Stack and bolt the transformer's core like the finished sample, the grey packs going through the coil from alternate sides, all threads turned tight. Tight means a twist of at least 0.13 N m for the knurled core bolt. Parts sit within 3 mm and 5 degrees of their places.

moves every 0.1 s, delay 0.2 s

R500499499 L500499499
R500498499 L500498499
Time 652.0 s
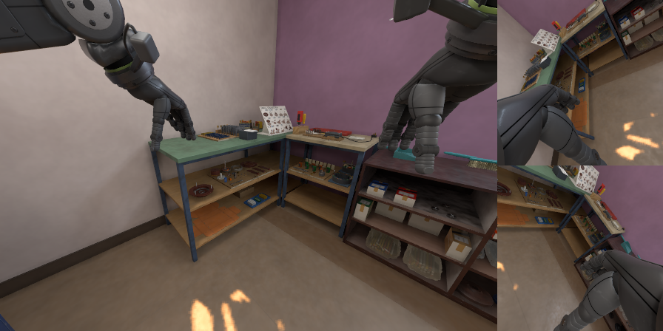C521 R548515303500600500534500594080t513490603i518589604m503590605r489590602l476588586e581493221 L461518334500600500466500406081t513510603i518411604m503410605r489410602l476412586e404502263 E520521

R500494499e500495500 L500494499e500494500
R500488499e500488500 L500488498e500488500
R501481498e501481500 L500481498e500481500
R501475498e500477500 L500475498e500476500
R500469498e499474501 L501469499e502473501
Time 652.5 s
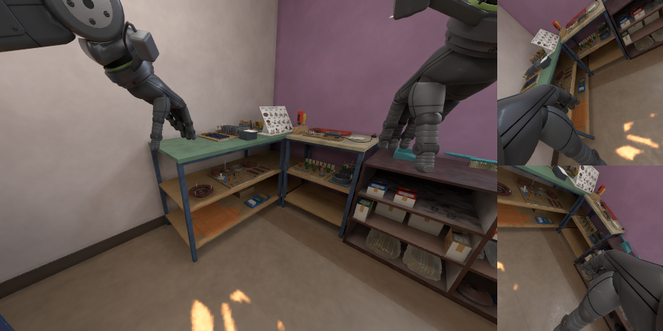C521 R548515303500600500534500594080t513490603i518589604m503590605r489590602l476588586e581493221 L461518334500600500466500406081t513510603i518411604m503410605r489410602l476412586e404502263 E520521

R500469499e499473501 L501468499e502472501
R500469499e499473501 L501468499e502472501
R501472499e500473501 L500471499e501473500
R500473499e500474500 L500473499e500473500
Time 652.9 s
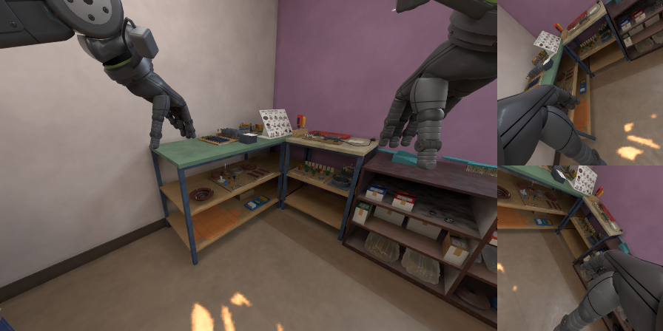C521 R547514303500600500534500594080t513490603i518589604m503590605r489590602l476588586e581493221 L461517334500600500466500406081t513510603i518411604m503410605r489410602l476412586e404502263 E520521

R500474499e500474500 L500474499e500474500
R500475499e500474500 L500475499e499474500
R500474499e500474500 L500474498e500474500
R501473498e500474500 L500473498e500474500
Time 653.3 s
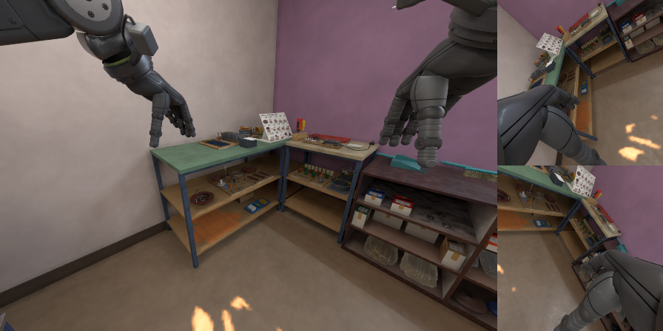C521 R547513303500600500534500594080t513490603i518589604m503590605r489590602l476588586e581493221 L461516334500600500466500406081t513510603i518411604m503410605r489410602l476412586e405502263 E520521

R501473498e501474500 L501473498e500474500
R501473498e501474500 L501473499e500473501
R500474499e501473500 L501473499e500473501
R500472499e500473500 L500472499e500473500
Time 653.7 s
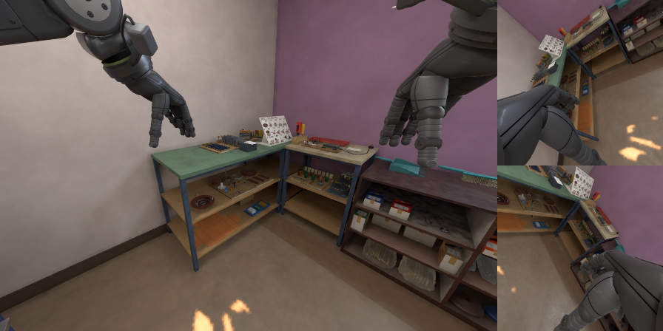C521 R548513303500600500534500594080t513490603i518589604m503590605r489590602l476588586e581493221 L461516334500600500466500406081t513510603i518411604m503410605r489410602l476412586e405502263 E520521

R500473499e500473500 L500473499e500473500
R500472498e500473500 L500472498e500473500
R500473498e500473500 L500473498e500473500
R500473498e500473500 L500472498e500473500
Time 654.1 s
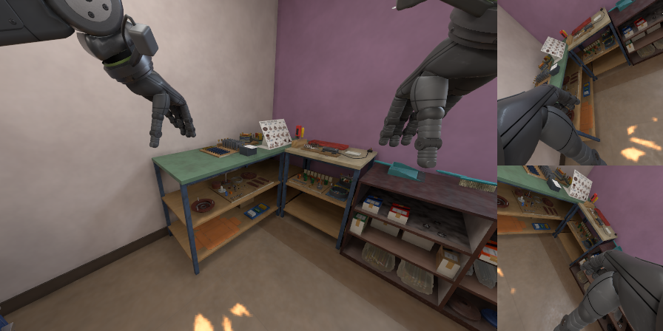C521 R548513303500600500534500594080t513490603i518589604m503590605r489590602l476588586e581493221 L461516334500600500466500406081t513510603i518411604m503410605r489410602l476412586e404502263 E520521

R500475499e501474500 L500475499e499474500
R501479499e502474499 L500479499e498475500
R501486499e502481499 L500486499e498482500
hold
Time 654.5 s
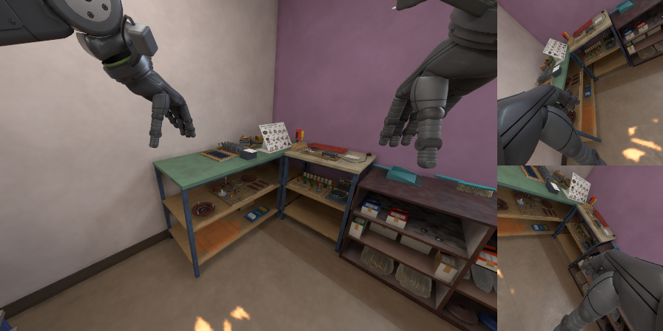C521 R547514303500600500534500594080t513490603i518589604m503590605r489590602l476588586e581493221 L461516334500600500466500406081t513510603i518411604m503410605r489410602l476412586e404502263 E520521

R500497498
hold
hold
L501498498
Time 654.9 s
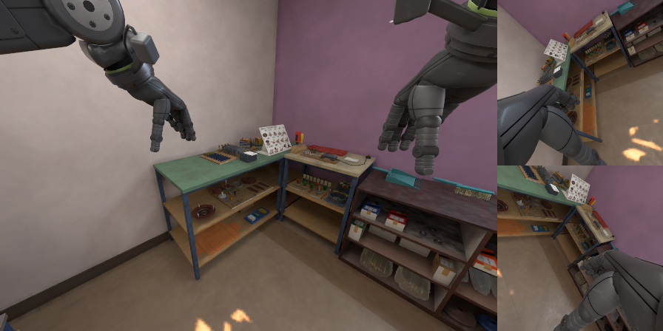C521 R548515303500600500534500594080t513490603i518589604m503590605r489590602l476588586e581493221 L461518334500600500466500406081t513510603i518411604m503410605r489410602l476412586e404502263 E520521

hold
hold
E510507
R500499499 E534523
E563542
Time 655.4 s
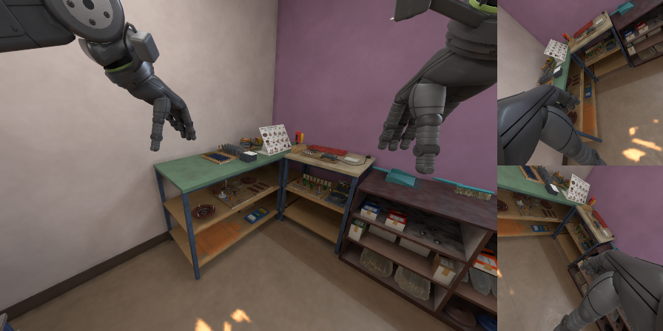C521 R548515303500600500534500594080t513490603i518589604m503590605r489590602l476588586e581493221 L462518334500600500465500406081t513510603i518411604m503410605r489410602l476412586e404502263 E520521

E581554
E577552
E552535
hold
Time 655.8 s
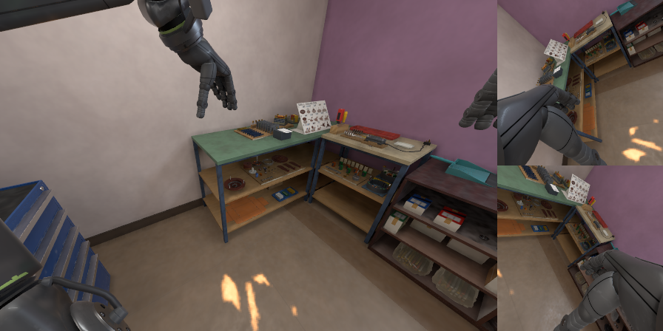C531 R564512289500600500556500583080t513490603i518589604m503590605r489590602l476588586e577490202 L488514340500600500444500417081t513510603i518411604m503410605r489410602l476412586e415498285 E534530

hold
hold
hold
hold
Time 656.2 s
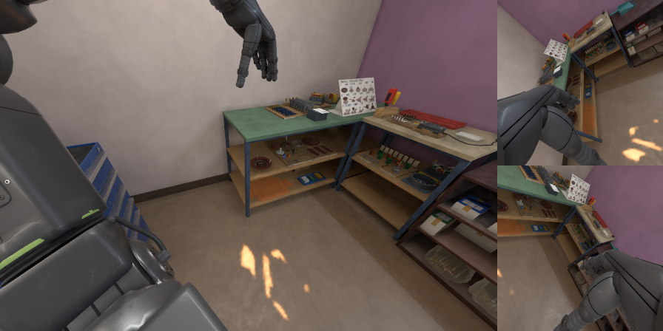C536 R571510281500600500566500575080t513490603i518589604m503590605r489590602l476588586e572488192 L503513341500600500433500425081t513510603i518411604m503410605r489410602l476412586e423497296 E541535

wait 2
Lr500502500
Li501500500m501500500r500521501l501508504
Li502500500r501546487l503534504
Lm502500500r502550465l506552486
Lr502533455l505544464
Ll503521463
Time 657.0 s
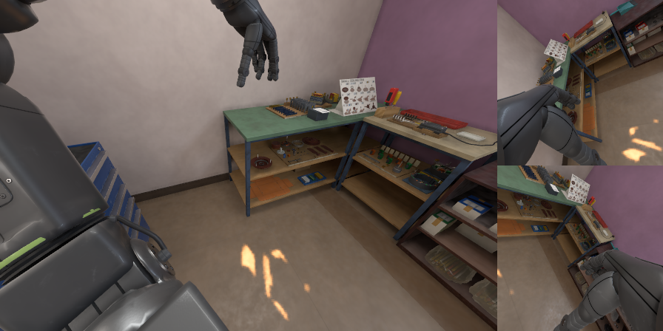C536 R572510281500600500566500575080t513490603i518589604m503590605r489590602l476588586e572488192 L503513341500600500433500425081t513510603i519411604m504410605r490445597l478435592e423497296 E541535

Ll500503477
Lr500500496l500499492
Lr500500498
Rr500498500 Ll500500499
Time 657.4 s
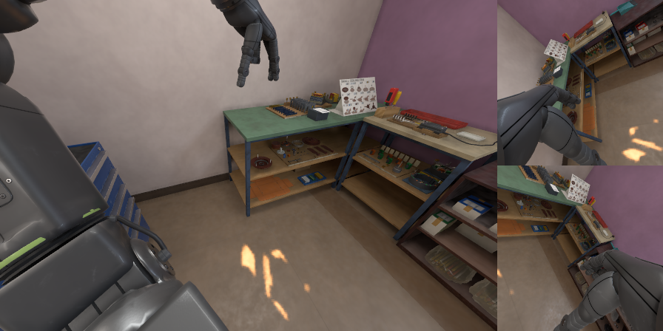C536 R572510281500600500566500575080t513490603i518589604m503590605r489590602l476588586e572488192 L503513341500600500433500425081t513511603i520411604m505410605r492466558l482468553e423497296 E541535

Ri501500500m501500500r500479500l501492504 Ll500500499
Ri502500500r501454487l503466504
Rm502500500r502450465l506448486
Rr502467455l505456464
Rr501490469l503479463
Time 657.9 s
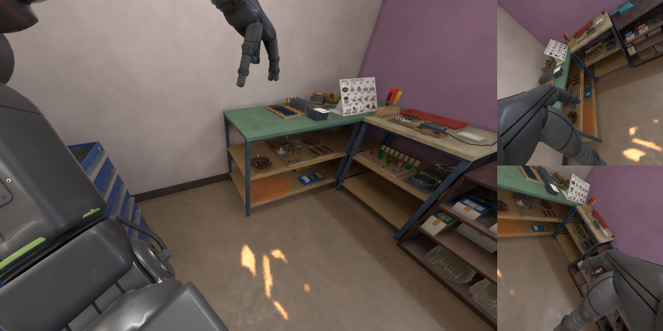C536 R572510281500600500566500575080t513490603i519589604m504590605r490566601l477576591e572488192 L503513341500600500433500425081t513511603i520411604m505410605r492466556l482467550e423497296 E541535

Rr501499486l500497479
Rr500500496l500500494
Rr500500498l501500498
Rr500500499 B502500500
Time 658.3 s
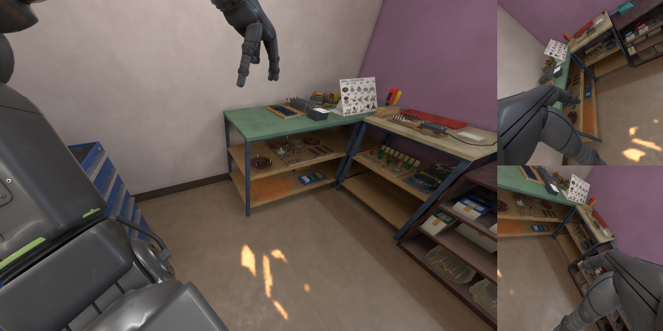C536 R572510281500600500566500575080t513490603i520589604m505590605r491534559l482532556e572488192 L503513341500600500433500425081t513511603i520411604m505410605r492466556l482467550e423497296 E541535

Rl501500498 B505500500
Rl500500499 B508500501
Rl500500499 B511500501
B514500501
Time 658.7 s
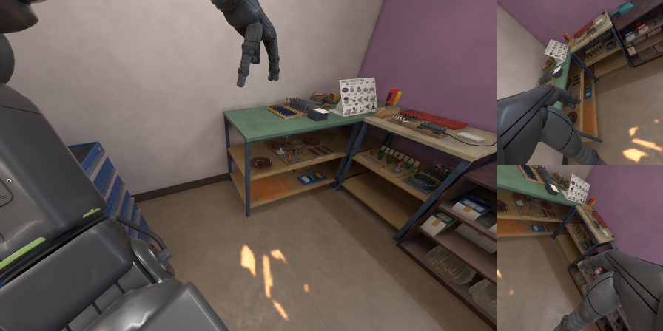C536 R572509281500600500566500575080t513489603i520589604m505590605r492534556l483532552e573488192 L503512341500600500433500425081t513511603i520411604m505410605r492466556l482467550e424497297 E541535

B518500501
B521500502
B524500502
B527500502
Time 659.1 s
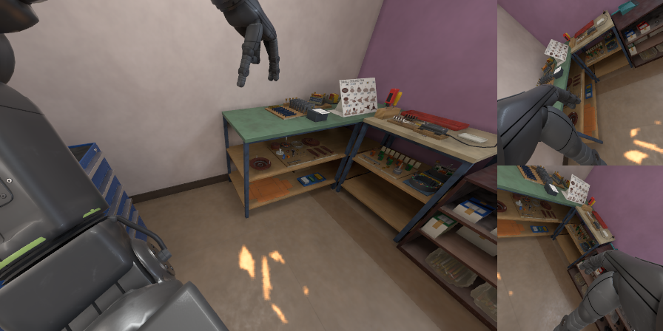C536 R572510281500600500566500575080t513489603i520589604m505590605r492534556l482532551e573488192 L503512341500600500433500425081t513511603i520411604m505410605r492466556l482467550e424497296 E541535

B530501502
B533501503
B536501503
B539500503
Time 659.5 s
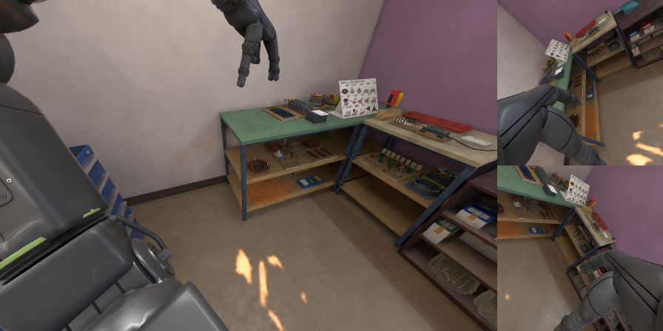C536 R572510281500600500566500575080t513489603i520589604m505590605r492534556l482532551e573488192 L503512341500600500433500425081t513511603i520411604m505410605r492466556l482467550e423497296 E541535

B542500503
B544500503
B547501503
B549501504
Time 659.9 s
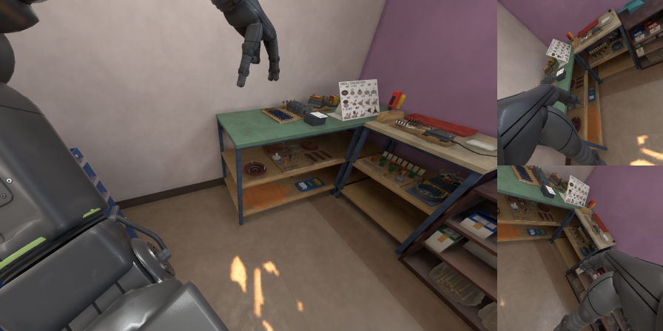C536 R572510281500600500566500575080t513489603i520589604m505590605r492534556l482532551e573488192 L503513341500600500433500425081t513511603i520411604m505410605r492466556l482467550e424497296 E541535

B551501504
B553500504
B556500504
B558501505
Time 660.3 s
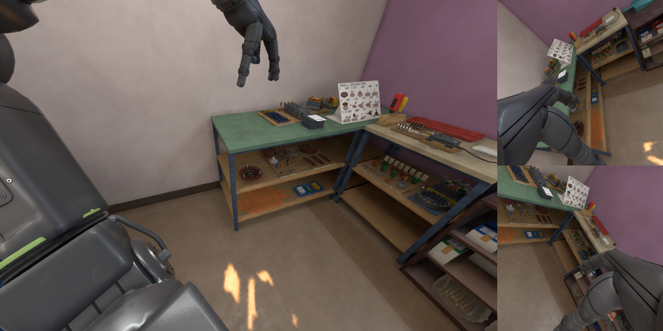C536 R572510281500600500566500575080t513489603i520589604m505590605r492534556l482532551e573488192 L503513341500600500433500425081t513511603i520411604m505410605r492466556l482467550e423497296 E541535

B560501505
B562501504
B563500504
B564501505
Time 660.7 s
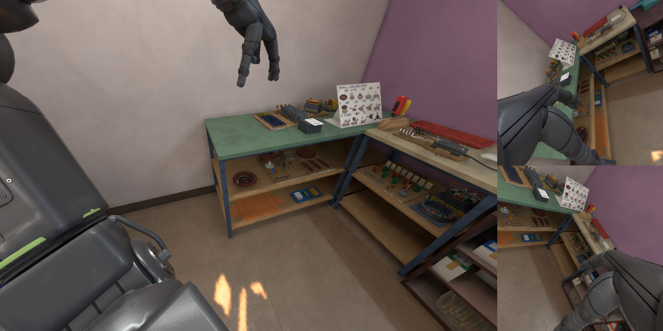C536 R572510281500600500566500575080t513489603i520589604m505590605r492534556l482532551e574488195 L503512341500600500433500425081t513511603i520411604m505410605r492466556l482467550e425497299 E541535

B566501505
B568501505
B569500505
B569501506
